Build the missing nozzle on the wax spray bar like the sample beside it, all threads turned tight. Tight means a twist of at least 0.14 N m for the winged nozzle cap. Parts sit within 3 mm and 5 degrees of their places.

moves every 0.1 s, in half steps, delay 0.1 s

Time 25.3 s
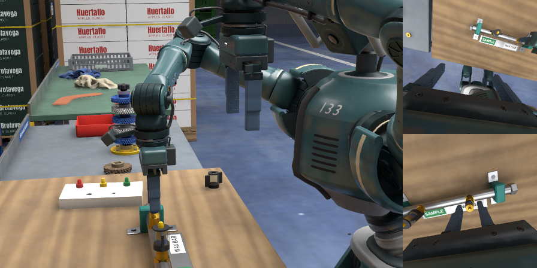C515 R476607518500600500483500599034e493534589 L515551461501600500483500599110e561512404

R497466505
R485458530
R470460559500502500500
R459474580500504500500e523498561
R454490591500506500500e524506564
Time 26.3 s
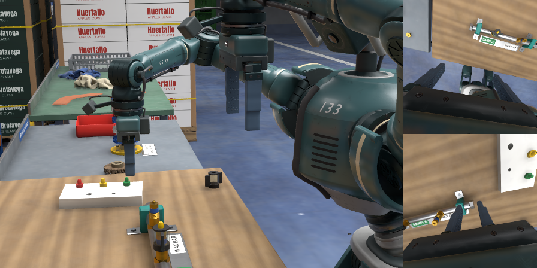C515 R458599552500600499491501600034e504538613 L515551461501600501483500599110e561512404

R452510595502510501500
R453512593500510500500
R454516591500510500500e512516522
R456522592502510501500e508514515
R456530588502510501500e502518510
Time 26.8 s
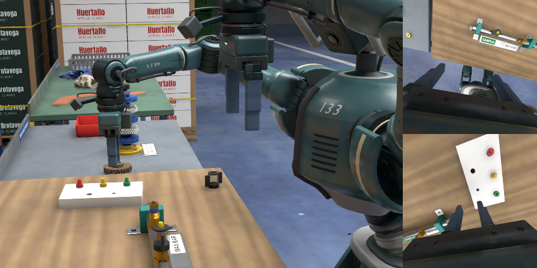C515 R445602578500600499501501600034e507543621 L515551461501600500483500599110e561512404

R461542577502510501500
R468548563502508501500
R482542536500506500500
R493532514500506500500
R498520504
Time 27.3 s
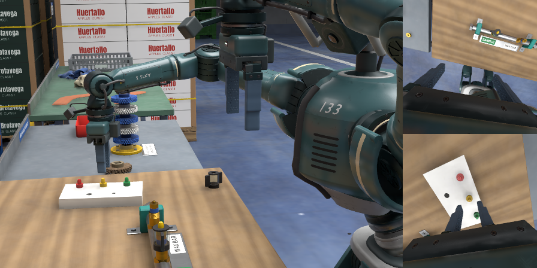C515 R437613594501600500508500600034e506549621 L515551461501600500483500599110e561512404

R500510500
hold
R500500500500502500500
R500500500
hold
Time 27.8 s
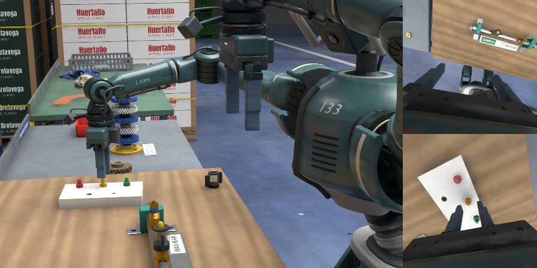C515 R437615594500600500510500599034e506549622 L515551461501600500483500599110e561512404

hold
R497512496
R496524496
R497528496
R498524499
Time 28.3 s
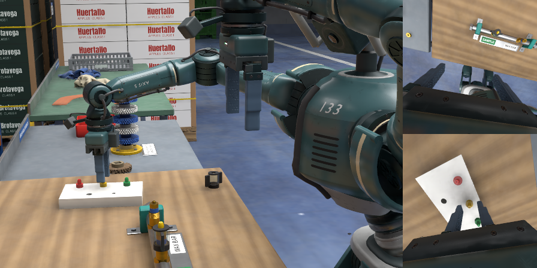C515 R437619594500600500510500599034e505551621 L515551461501600500483500599110e561512404

R500516500
R500510500
hold
hold
R500500500499500502479
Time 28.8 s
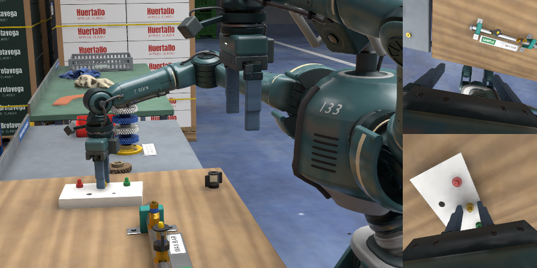C515 R437622594500600500510500599034e505552621 L515551461501600500483500599110e561512404

hold
hold
hold
hold
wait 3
R500484500
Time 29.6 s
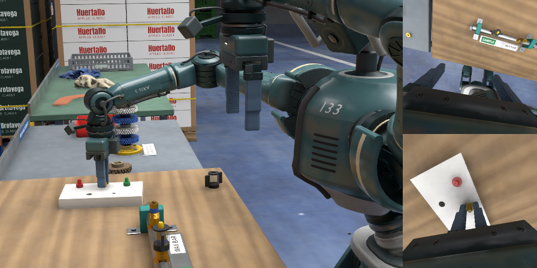C515 R437622594500600499510501599017e505552621 L515551461501600500483500599110e561512404

R502464496
R508442479500498500500
R519428462e506464496
R530432441501496498500
R539448423501496498500
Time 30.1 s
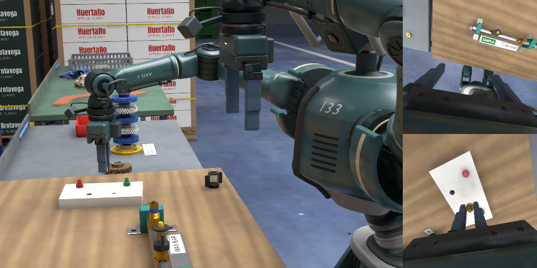C515 R441607586500600500508500600017e507545621 L515551461501600500483500599110e561512404

R544464412500494500500
R546474409500492500500
R547482407500492500500e489478477
R547488407498490499500e488474471
R548490405498490499500
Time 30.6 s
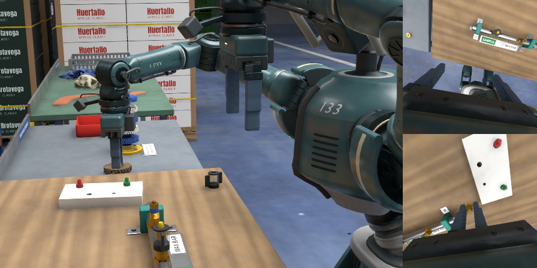C515 R453600561500600500501500600017e505539615 L515551461501600500483500599110e561512404

R548490405498490499500
R548490405498490499500
R548492405500490500500e479478449
R548494405500488500500e480476443
R549496406498490499500e480480438
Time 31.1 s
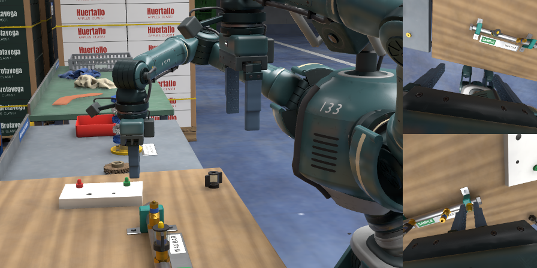C515 R467598536500600501491499600017e499533602 L515551461501600500483500599110e561512404

R545502411498492499500e481486439
R539508423500492500500e482492442
R527514446500492500500e487498460
R514518471498494499500
R505516491498496499500
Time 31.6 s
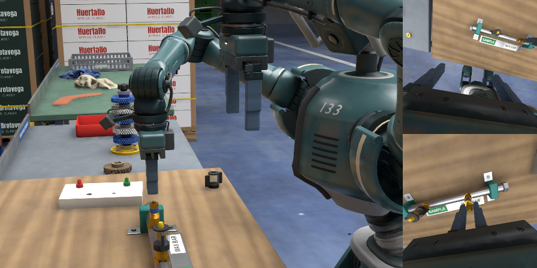C515 R476600518500600500484500599017e495532589 L515551461501600500483500599110e561512404

R501510498
hold
hold
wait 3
R500502500
R500508500
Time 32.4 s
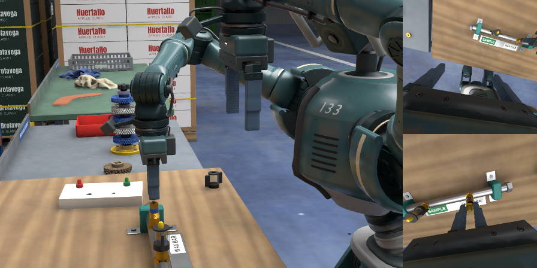C515 R476602518500600500483500599017e494532589 L515551461501600500483500599110e561512404

R500512500
R500512500
R500510500
R500508500
hold
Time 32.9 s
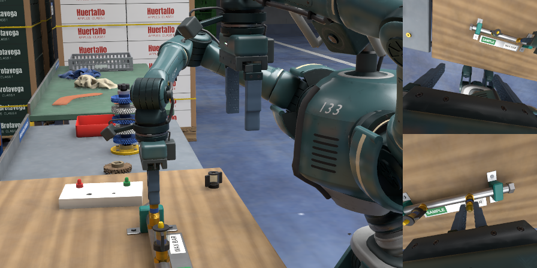C515 R476604518500600500483500599017e494534589 L515551461501600500483500599110e561512404

R500502500
hold
hold
R500502500500498500517
hold
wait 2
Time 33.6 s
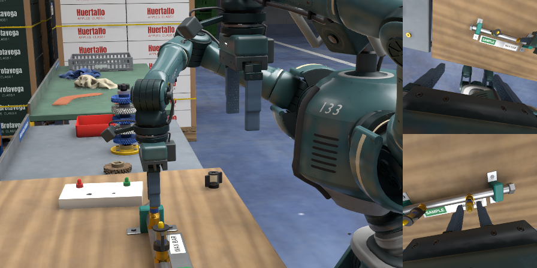C515 R476605518500600500482500598034e494534589 L515551461501600500483500599110e561512404

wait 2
R500494500500500500514
R500484500500502500500
R499474502500510500500
R502468505500518500500
R509468522500526500500
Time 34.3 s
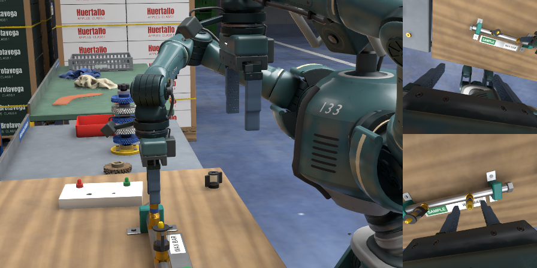C515 R476601518500600500488500599048e495532590 L515551461501600500483500599110e561512404

R514474539500534500500
R519482552500538500500e529480548
R520490557500540500500
R521496560500540500500
R521500560500538500500
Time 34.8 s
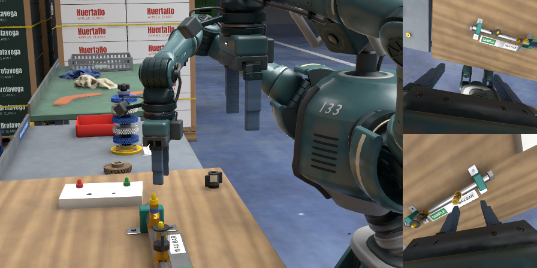C515 R480595530500600500521500598048e502528603 L515551461501600501483500599110e561512404

R521502560500538500500
R521502560500538500500
R521504560503538499500e537504550
R521506560503538499500e538506548
R521506560500540500500
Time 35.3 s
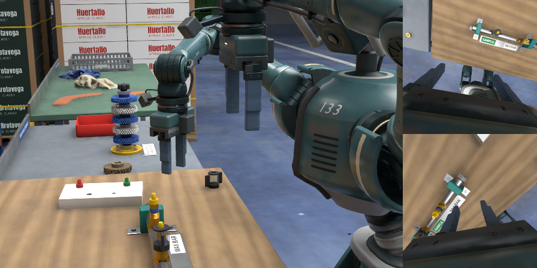C515 R486596547500600500555500584048e512530618 L515551461501600501483500599110e561512404

R521506560500540500500
R521506560500538500500
R522504558501538498500e540546554
R521504560501538498500
R521506560500538500500
